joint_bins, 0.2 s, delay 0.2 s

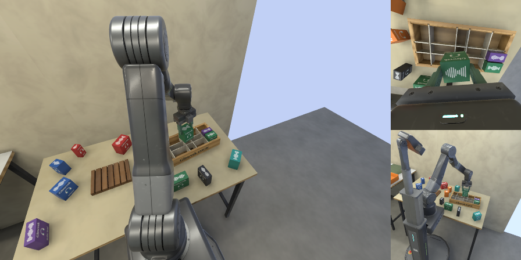R joints 24 39 89 0 52 -40, 476 -259 184, 0 0 -100, 27 -96 0, 62. Torso joints 524. Base. Camera -95 -37 769, 64 -32 -70, -44 -90 0

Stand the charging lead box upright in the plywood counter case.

138 146 93 127 144 132 139 128 128 128 128
